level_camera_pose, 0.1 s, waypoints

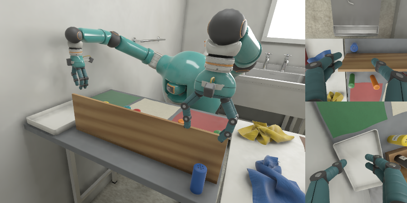R -354 284 861, 1 100 2, 73 1 -68, 44, tips 0 -31 146, 12 29 147, -12 30 147. L 144 226 384, -3 100 -5, -86 0 50, 71, tips 0 46 146, 12 -42 147, -12 -42 147. Base. Camera 425, 2 38 92, 100 -5 0
R411571465501600502573501432044t500500500i500500500m500500500 L536556346497600495414500550071t500500500i500500500m500500500 B500500500

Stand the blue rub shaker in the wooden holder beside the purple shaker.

R412571465501600502573501432044t500501500m500499500 L536572343497600496412499547057t500490500i500508500m500508500
